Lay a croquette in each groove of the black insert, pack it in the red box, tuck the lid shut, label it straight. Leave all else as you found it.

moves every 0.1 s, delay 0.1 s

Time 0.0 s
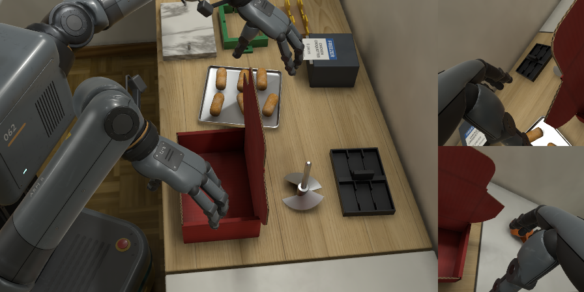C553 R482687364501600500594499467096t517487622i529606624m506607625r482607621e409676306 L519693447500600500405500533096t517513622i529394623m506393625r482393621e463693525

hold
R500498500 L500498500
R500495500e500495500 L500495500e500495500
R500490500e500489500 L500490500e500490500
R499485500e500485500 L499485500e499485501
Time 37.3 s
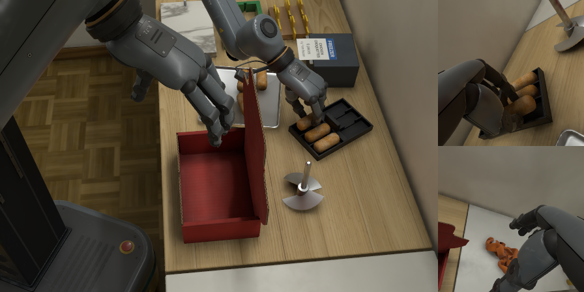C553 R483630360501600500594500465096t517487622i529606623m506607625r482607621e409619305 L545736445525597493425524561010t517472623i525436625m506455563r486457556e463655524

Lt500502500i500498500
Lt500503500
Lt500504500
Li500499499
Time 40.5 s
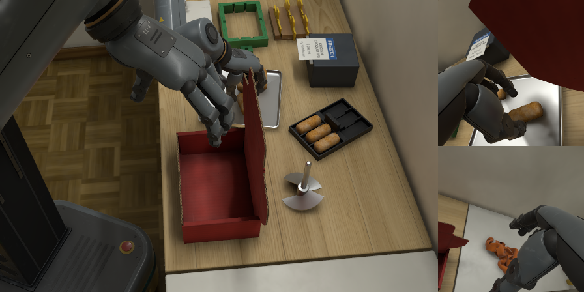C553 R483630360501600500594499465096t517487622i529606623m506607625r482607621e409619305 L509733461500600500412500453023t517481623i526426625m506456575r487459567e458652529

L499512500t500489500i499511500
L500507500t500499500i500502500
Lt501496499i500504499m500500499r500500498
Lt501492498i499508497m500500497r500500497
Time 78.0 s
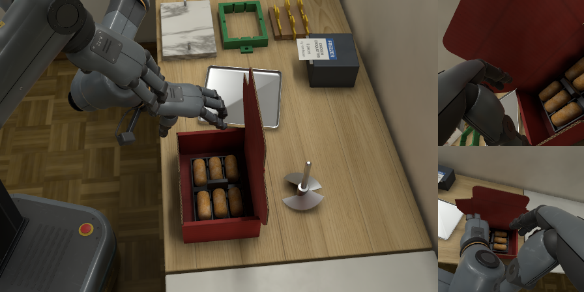C553 R458653397483589542593528478096t517487622i529606623m506607625r482607621e393643318 L481709416512596527402516486096t517513622i529394624m506393625r482393621e449666492

R503499518533512517500e497519496
R507494516535514520500e496518496
R512489511537517523500e495520495
R519485503540520526500e494523496
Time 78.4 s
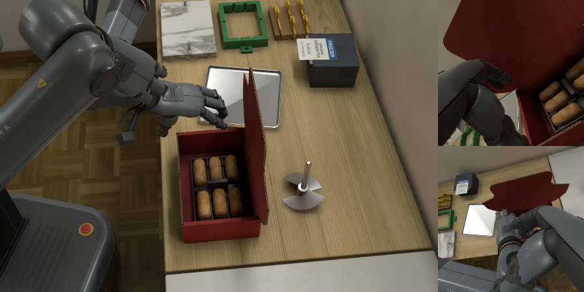C553 R459650406475551582576563485096t517487622i529606623m506607625r482607621e392651317 L481709416512596527402516486096t517513622i529394624m506393625r482393621e449666492

R527483493542522529500e493522496
R535484482543524532500e491522496
R543488468544526535500e489522496
R551496453545528538500e489523497
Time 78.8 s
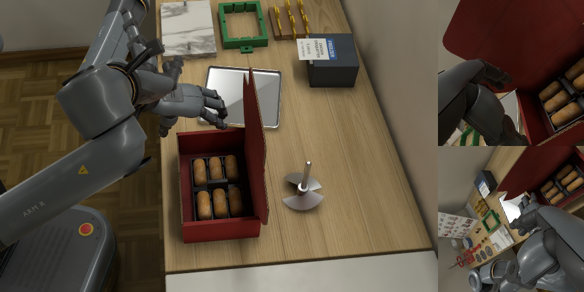C553 R471641403494491599543589510096t517487622i529606623m506607625r482607621e389658316 L481709417512596527402516486096t517513622i529394624m506393625r482393621e449666492

R556502440547529539500e488525498
R559499437550530537500e492521500
R557488443550529532500e500518504
R552483451548526528500e507517508
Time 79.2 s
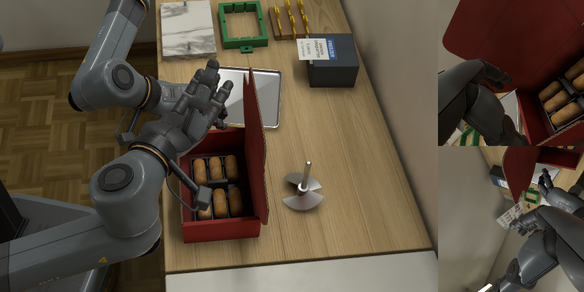C553 R498638378553443563507577564096t517487622i529606623m506607625r482607621e385667315 L481709416512596527402516486096t517513622i529394624m506393625r482393621e449666492

R547489455548524527500e510514509
R543504456548522529500e511512510
R537518460547519530500e511512511
R530523467546517530500
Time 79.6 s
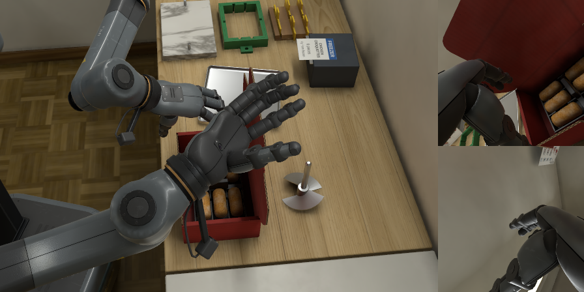C553 R523637351591460488517511598096t517487622i529606623m506607625r482607621e391674320 L481709417512596527402516486096t517513622i529394624m506393625r482393621e449666492

R523514481543514528500
R517502496539511525500e521500515
R511497508536508524500e521498516
R505502516534505525500e521495515
